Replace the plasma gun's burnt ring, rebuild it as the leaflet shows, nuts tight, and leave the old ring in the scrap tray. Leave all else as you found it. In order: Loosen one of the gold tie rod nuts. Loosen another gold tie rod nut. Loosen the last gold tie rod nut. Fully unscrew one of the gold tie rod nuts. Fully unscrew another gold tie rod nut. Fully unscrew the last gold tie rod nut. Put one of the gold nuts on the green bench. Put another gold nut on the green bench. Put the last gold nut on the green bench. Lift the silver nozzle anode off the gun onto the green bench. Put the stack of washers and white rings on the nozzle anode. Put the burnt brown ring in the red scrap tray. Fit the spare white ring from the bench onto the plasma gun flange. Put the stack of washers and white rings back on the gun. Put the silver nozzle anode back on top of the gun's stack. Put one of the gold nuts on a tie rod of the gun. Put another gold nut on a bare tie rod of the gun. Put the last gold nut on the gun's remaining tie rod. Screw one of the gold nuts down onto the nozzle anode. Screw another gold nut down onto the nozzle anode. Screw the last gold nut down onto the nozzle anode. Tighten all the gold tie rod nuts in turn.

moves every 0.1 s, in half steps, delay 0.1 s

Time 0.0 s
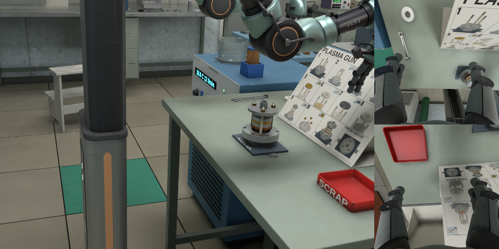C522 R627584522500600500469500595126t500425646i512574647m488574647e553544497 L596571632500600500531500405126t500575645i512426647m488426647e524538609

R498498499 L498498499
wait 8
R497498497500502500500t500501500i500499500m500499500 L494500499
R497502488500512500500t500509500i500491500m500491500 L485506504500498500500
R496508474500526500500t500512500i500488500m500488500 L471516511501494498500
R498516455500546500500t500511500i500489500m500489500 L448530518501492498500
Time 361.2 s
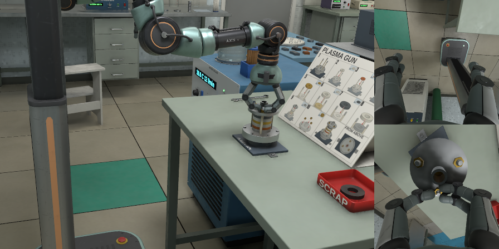C522 R561609552500600500600500492008t500488628i512513629m488512629e486553528 L459583680500600500534500406126t500575645i512426647m488426647e382545682

R501502498500468500500t500497501
Rt500498501i500501501
Rm500501501
R496502498500500500500m500502501
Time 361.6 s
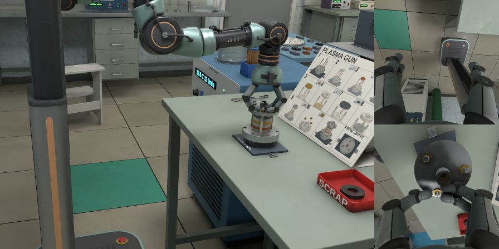C522 R562609552500600500599500513014t500484629i512515630m488514630e486552528 L459583680500600500534500406126t500575645i512426647m488426647e383545682

hold
Rt500504501i500497501m500497501
Rt500505501i500496501m500496501
Rm500495500
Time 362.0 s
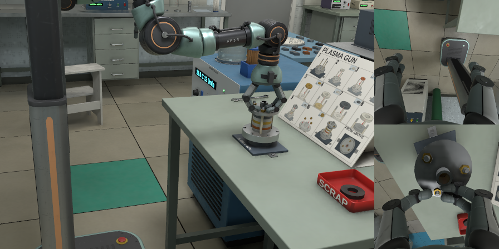C522 R562609552500600500599500514010t500486629i512513630m488513631e486552528 L459583680500600500534500406126t500575645i512426647m488426647e383545682

Rt500504500i500495500m500495500
Rt500498500i500495500m500495500
Rt500498500i500495500m500495500
Ri500495500m500495500
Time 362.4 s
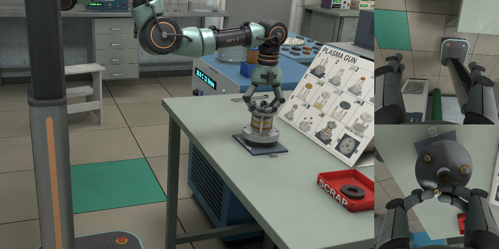C522 R562609552500600500599500514004t500487629i512508630m488508631e486552528 L459583680500600500534500406126t500575645i512426647m488426647e383545681

R496504498t500503498i500499499m500499499
Rt500509495i500496497m500496497
Rt500515491i500492494m500492494
R496502498500506500500t500514491i500490494m500490494
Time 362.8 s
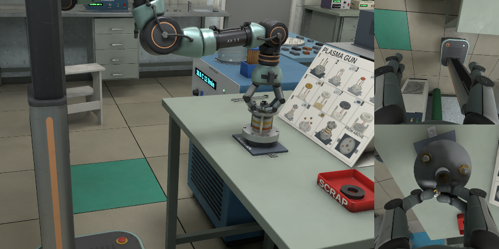C522 R562610552500600500599500514003t500488628i512507630m488507630e486552528 L459583680500600500534500406126t500575645i512426647m488426647e383545682

R496502498500532500500t500514492i500489494m500489494
R496502498501562503500m500488493
R498504499501576503500t500514491
R497504501500580500500i500489493
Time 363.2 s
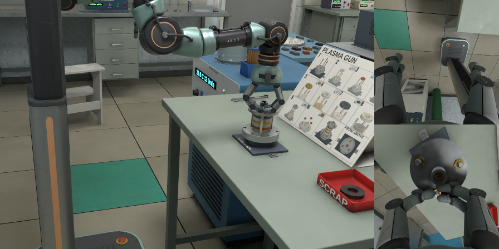C522 R562609552500600500598500478002t500488629i512507630m488508630e486552528 L459583680500600500534500406126t500575645i512426647m488426647e383545682

R497504501500580500500
R498504499500580500500
R500504500500580500500i500496498
R503504499500574500500t500514491i500495498m500490495
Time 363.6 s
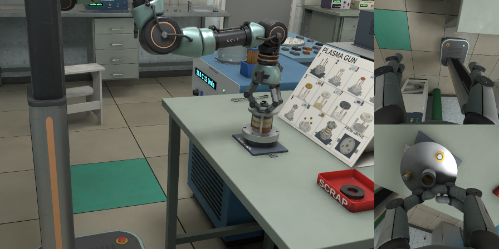C522 R561610553500600500570500428000t500492627i512500625m488500626e486553529 L459583681500600500534500406126t500575645i512426647m488426647e383545681

R505502494500546500500i500495499m500494498
R504504491500520500500t500512493
R504504491i500495498m500494498
Rt500512493i500494498
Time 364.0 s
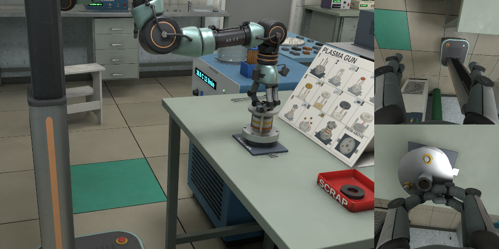C522 R561609553500600500554500416000t500493627i512499626m488499627e486553529 L459583681500600500534500406126t500575645i512426647m488426647e383545681

R504502491
R504490491t500507496i500499500m500500499
R504474491t500498499i500509502m500509502
R505460494500498500500t500491501i500512502m500512502
R505458503500492500500t500490502i500512503m500513503
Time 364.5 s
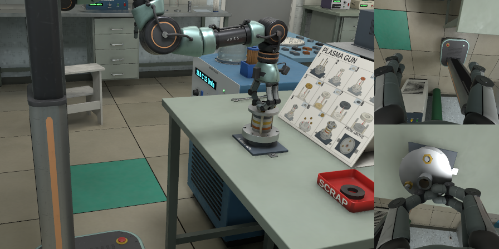C522 R562606553500600500554500416000t500493628i512502627m488502627e487552528 L459583681499600500534500406126t500575645i512426647m488426647e383545682

R514472518500472500500i500511503m500511503
R526488533500450500500
R534496544500436500500
R534500544500438500500
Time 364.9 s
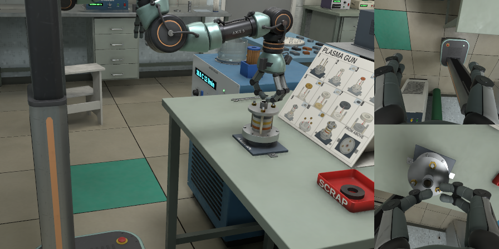C522 R567601557500600500575500434014t500484630i512514630m488514631e492550535 L459583680500600500534500406126t500575645i512426647m488426647e383545681

R524512529500456500500
R511524514501476498500
R501530503501490498500
R498528499
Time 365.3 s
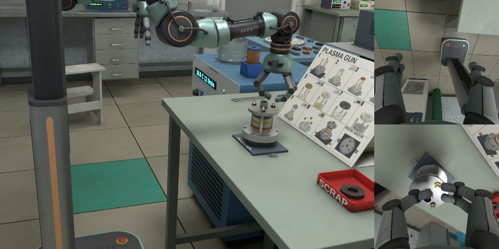C522 R571605563500600500590500457015t500483630i512515631m488515631e495549539 L459583680500600500534500406126t500575645i512426647m488426647e382545682

R498524499
R498516499
R498508499
hold
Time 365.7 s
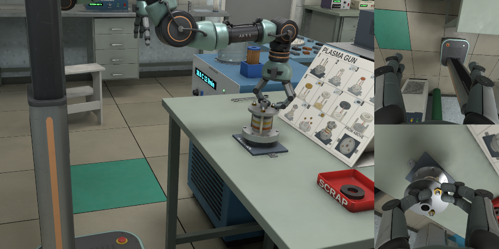C522 R571609563500600500591500458015t500484629i512515631m488515631e495549540 L459583680500600500534500406126t500575645i512426647m488426647e382545682

hold
Rt500505500i500496500m500496500
Rt500506500i500495500m500495500
hold
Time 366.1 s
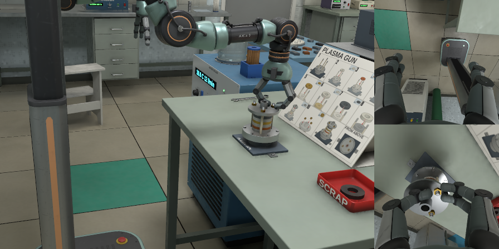C522 R571609563500600500591500458009t500487629i512513630m488513630e495549540 L459583680500600500534500406126t500575645i512426647m488426647e383545681

Rt500501500i500498500m500495500
Rt500498500i500502500m500496500
Rm500495500
Rt500498501
Rm500496501
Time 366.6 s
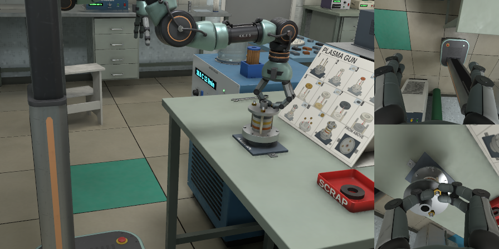C522 R572609563500600500591500458007t500487629i512512630m488508630e495549540 L459583680500600500534500406126t500575645i512426647m488426647e383545682

Rt500505498i500496498m500497498
Rt500510494i500491496m500493495
R496504500500506500500t500515491i500488494m500490493
R497502501500532500500
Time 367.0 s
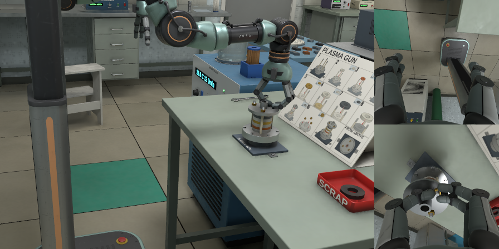C522 R571610563500600500590500456002t500489628i512510629m488506629e495549540 L459583680500600500534500406126t500575645i512426647m488426647e382545682

R500502500500558500500i500490495m500491495
R500502500502572501500t500513492m500490495
R500502500500576500500
R500502500500576500500m500491495
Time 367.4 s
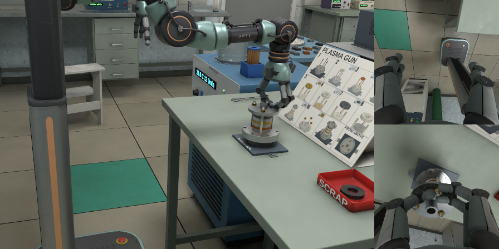C522 R571610563500600500559500419000t500490628i512510629m488504628e495549540 L459583680500600500534500406126t500575645i512426647m488426647e383545682

R501502498500574500500
R502502496499574502500t500513492i500488494m500495498
R501504494499572502500
R500504491500544500500i500494498m500494498
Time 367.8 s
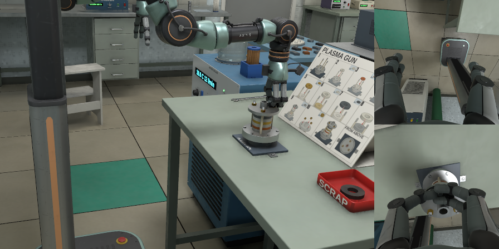C522 R571609565500600500510500400000t500494627i512502625m488500626e496549541 L459583681500600500534500406126t500575645i512426647m488426647e382545681

Rt500511493i500495499m500493498
R499504488500504500500t500511493
Rt500512493i500494498m500493497
hold
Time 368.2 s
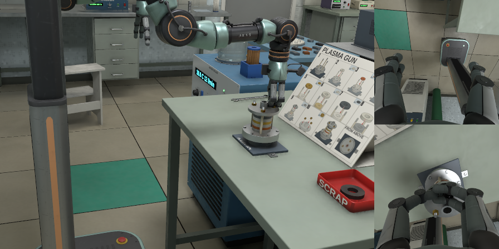C522 R572609565500600501503501400000t500494627i512501626m488499627e496549541 L459583681500600500534500406126t500575645i512426647m488426647e382545682

R499502488
R499486488t500507495i500499500m500499499
R500468487499498502500t500497499i500507502m500509502
R497458488500490500500t500490502i500513503m500515503
R494460495500474500500t500489503i500513503m500513503
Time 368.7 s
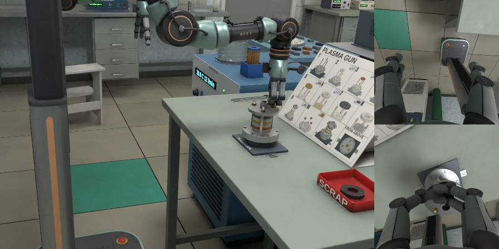C522 R572605564500600500504500400000t500493627i512504628m488503628e496549539 L460583680499600500534500406126t500575645i512426647m488426647e382545682

R487478500500440500500t500492502m500510502
R485490504500408500500
R482498505500396500500
R481498502500392500500
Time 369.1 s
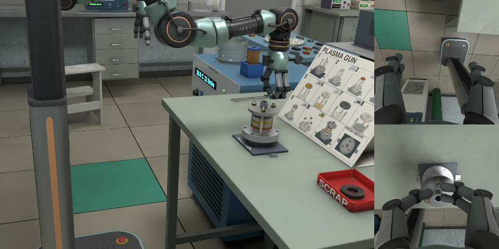C522 R570601563500600500544500410014t500484630i512515630m488514630e494549539 L459583680500600500534500406126t500575645i512426647m488426647e382545682

R480498499500390500500
R480500499500390500500
R482500500500390500500
R482498500500392500500
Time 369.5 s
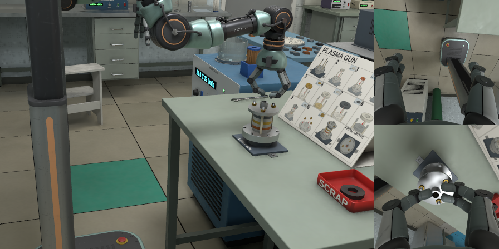C522 R566601564500600500596500472015t500484630i512515630m488515630e491551539 L459583680500600500534500406126t500575645i512426647m488426647e382545682

R482498500500392500500
R482498500500390500500
R482498500500390500500
R481500502500392500500
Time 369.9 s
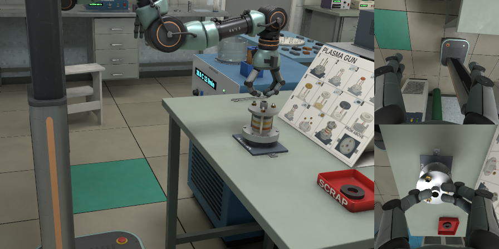C522 R563601564500600500586500551015t500484630i512515630m488515630e488553539 L459583680500600500534500406126t500575645i512426647m488426647e382545682

R481498502500388500500
R481500502500392500500
R484506501500410500500
R489514499500436500500
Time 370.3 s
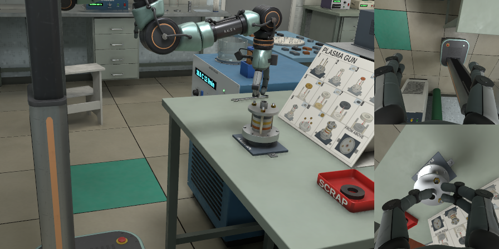C522 R558602565500600500515500599015t500484630i512515630m488515630e484554538 L459583680500600500534500406126t500575645i512426647m488426647e382545682

R494526499500466500500
R496536498
R496532498
R498522499
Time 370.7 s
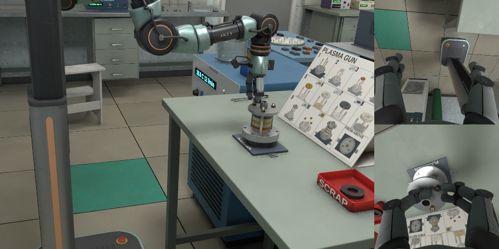C522 R557608565500600500493500600015t500484630i512515630m488515630e482555539 L459583680500600500534500406126t500575645i512426647m488426647e382545682

R498510499
hold
Rm500501501
hold
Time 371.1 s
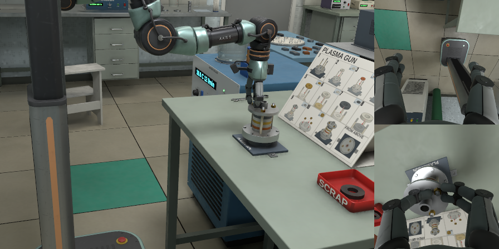C522 R557609565500600500493500600014t500484629i512515630m488515630e482555539 L459583680500600500534500406126t500575645i512426647m488426647e383545682

Rt500504501i500497501m500497501
Rt500505501i500496501m500496501
hold
Rt500504500i500495500m500495500
Rt500498500i500495500m500495500
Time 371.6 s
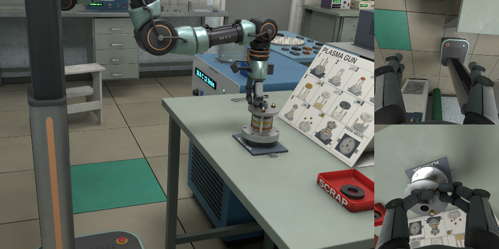C522 R557609565501600500493500600007t500488629i512511630m488511630e482555539 L459583680500600500534500406126t500575645i512426647m488426647e383545681

Ri500495500m500495500
Ri500495500m500495500
Rt500501500i500501500m500501500
Rt500506497i500497498m500497498
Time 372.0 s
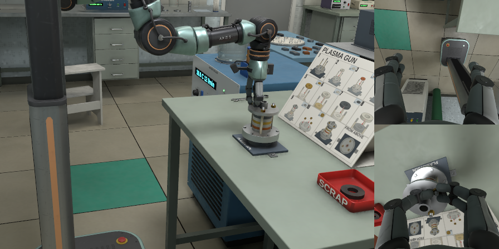C522 R557609566500600500493500600004t500486629i512507630m488507630e482555539 L459583681500600500534500406126t500575645i512426647m488426647e383545681

Rt500512493i500493495m500493495
R498504495499506502500t500515491i500489494m500489494
R497502496499530502500t500513492i500489494m500489494
R497502496500558500500t500514492
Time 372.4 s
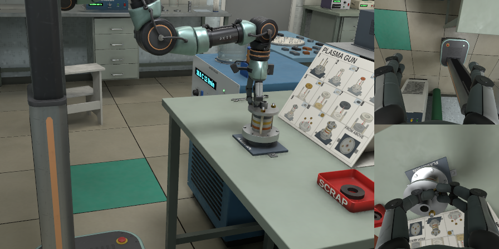C522 R557609565500600500497500600002t500488628i512508630m488507630e482555539 L459583680500600500534500406126t500575645i512426647m488426647e383545682

R497504496500572500500i500488493m500488493
R497504496500574500500
R497504496500574500500
R497504496500576500500
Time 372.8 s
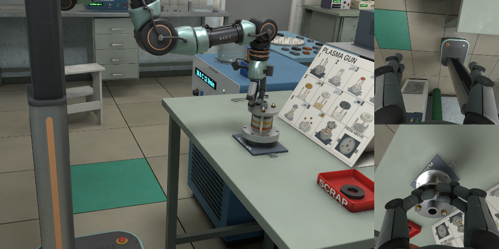C522 R557609565500600500552499585002t500488629i512508630m488507630e482555539 L459583680500600500534500406126t500575645i512426647m488426647e383545682

R496504498499576502500
R496504498499570502500
R496504498500544500500
hold
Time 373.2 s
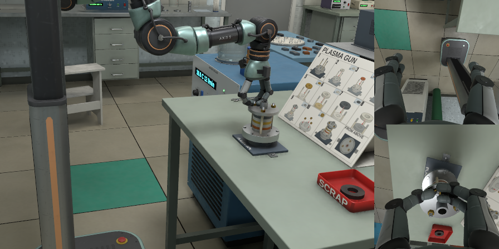C522 R557609566500600500583500555002t500488629i512507630m488508630e482555539 L459583680500600500534500406126t500575645i512426647m488426647e383545681

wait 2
Rt500507496i500494497m500494497
Rt500501500i500499500m500499500
Rt500498500i500501500m500501500
Rt500497500i500503500m500503500
Rt500496500i500505500m500505500
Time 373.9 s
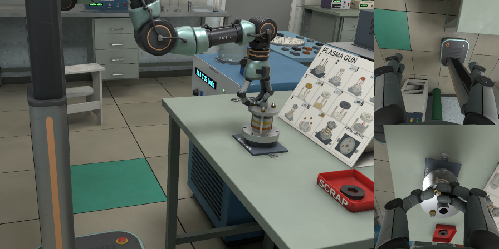C522 R557609566501600500585499553004t500487629i512508630m488508630e482555539 L459583680500600500534500406126t500575645i512426647m488426647e383545681

Rt500495501i500508501m500507501
Rt500495501i500508501m500508501
Rt500495502i500508502m500508502
Ri500506502
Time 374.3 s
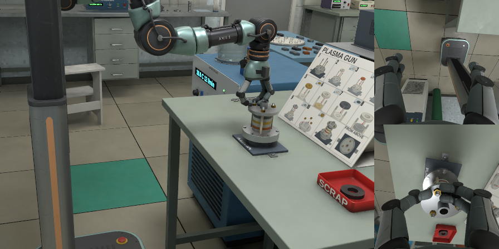C522 R557610566500600500585500553014t500483628i512514629m488514629e482555539 L459583680500600500534500406126t500575645i512426647m488426647e383545682

Rt500497502i500505502m500505502
R499500497502490501500t500497502
R499498497502468501500t500500501i500502501m500502501
R499496497500442500500t500503500i500499500m500499500
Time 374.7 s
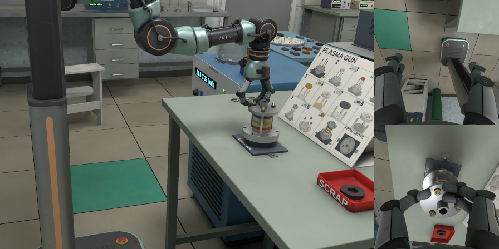C522 R557609566500600501579499561020t500481630i512518631m488518631e482555539 L459583680500600500534500406126t500575645i512426647m488426647e383545681

R499494497500420500500t500507497i500495498m500495498
R499496497500408500500t500510495i500492497m500493497
R499500497500404500500i500493497m500493497
R499502497500412500500t500497502i500501501m500501501
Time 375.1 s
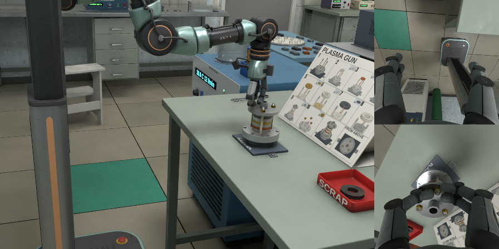C522 R557609565500600501535500594008t500488627i512513629m488513629e482555539 L459583680500600500534500406126t500575645i512426647m488426647e383545682

R500504500500428500500t500494503
R500504500500454500500t500493504m500504503
Rt500497502
R499502497500496500500t500498502i500501501
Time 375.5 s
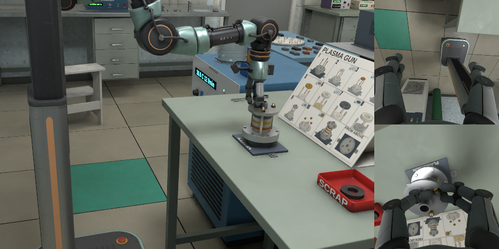C522 R557609565500600501489499599013t500484629i512515630m488514630e483554539 L459583680500600500534500406126t500575645i512426647m488426647e383545682

hold
Rm500503502
Rt500505501i500495501m500496501
hold
Ri500495500
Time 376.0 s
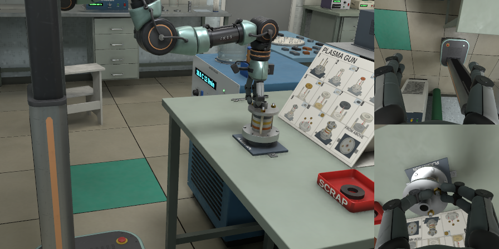C522 R558609565500600501488499599010t500486629i512513631m488513630e483554539 L459583680500600500534500406126t500575645i512426647m488426647e383545681

Rt500499500i500495500m500495500
R496504498i500498500m500495500
Ri500500499m500495500
Rt500500499i500499500m500501500
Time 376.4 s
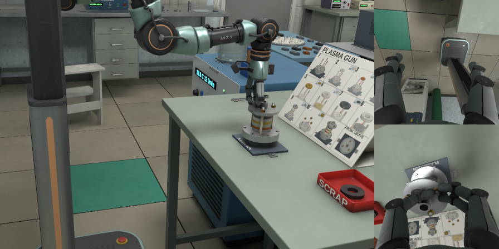C522 R558609565500600501488499599005t500487629i512510631m488508630e483554539 L459583680500600500534500406126t500575645i512426647m488426647e383545681

Rt500506497i500496498m500498498
Rt500511494i500491496m500494496
Rt500514492i500488494m500490494
R497502496500518500500
R496502498498548499500t500513492i500487493m500491495
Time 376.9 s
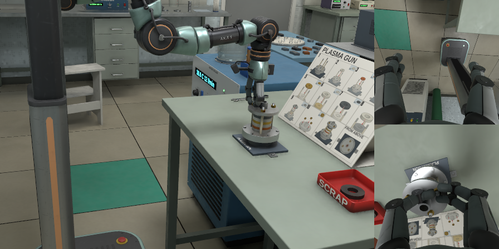C522 R558609565500600501493499600001t500489628i512509630m488505628e483554539 L459583680500600500534500406126t500575645i512426647m488426647e383545682

R496504498498570499500m500492496
R496504498500578500500t500514491
R496504498500578500500
R496504498500578500500
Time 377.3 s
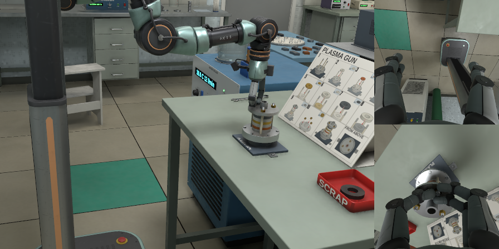C522 R557609565500600500545500589000t500490628i512508630m488500625e482555539 L459583680500600500534500406126t500575645i512426647m488426647e383545681

R499502502500578500500t500513491i500487493m500495499
R502502505500578500500
R504502506500560500500t500512493i500494498m500494498
R505502504501532498500i500494498
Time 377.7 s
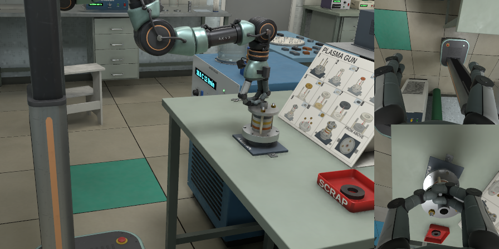C522 R556609565500600500583500556000t500493627i512499626m488499626e482555539 L459583680500600500534500406126t500575645i512426647m488426647e383545681

hold
Rt500513492m500494497
Ri500494497
R505494504t500511493i500496498m500496498
R505472504t500503498i500504501m500504501
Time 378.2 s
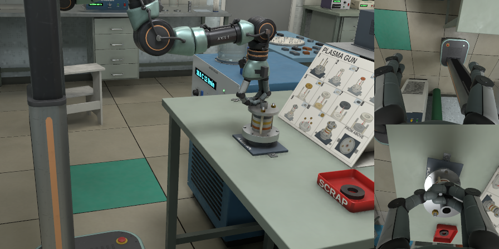C522 R556609565500600500585500553000t500493627i512499627m488499627e482555539 L459583680500600500534500406126t500575645i512426647m488426647e383545681

R509452500500504500500t500493501i500512503m500512503
R509442491500510500500t500490502i500512503m500512503
R512454470500524500500i500513503m500513503
R526472442500546500500
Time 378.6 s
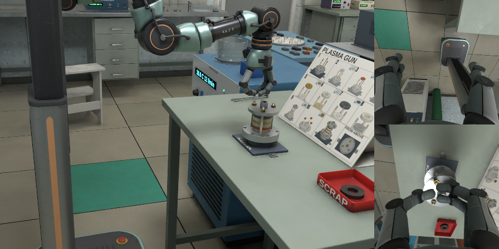C522 R559599563500600500589500545008t500486629i512510630m488510630e485554536 L459583681500600500534500406126t500575645i512426647m488426647e383545682

R534488430500554500500
R531496442502546501500t500499500
R518498462502530501500
hold
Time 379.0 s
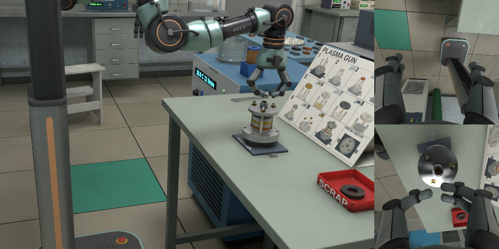C522 R565598551500600501599500514014t500484629i512515631m488515630e490550526 L459583680500600500534500406126t500575645i512426647m488426647e382545682

hold
R496498503498500499500
hold
R499498497
